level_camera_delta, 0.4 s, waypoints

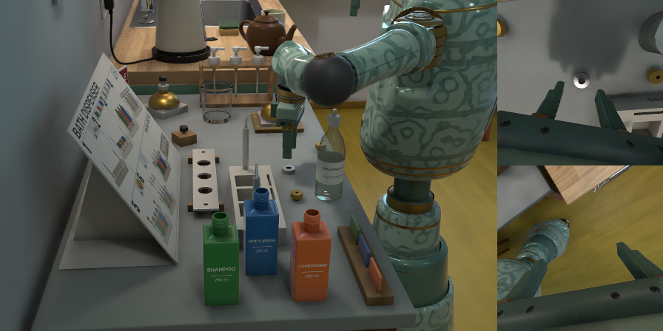R 334 389 1948, -1 100 0, 22 0 98, 110. L 102 589 1327, 0 100 0, -23 0 -97, 49. Base. Camera 651, 0 43 90, 100 -1 0

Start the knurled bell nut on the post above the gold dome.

R500500500 L500546497500499500500 B500500500
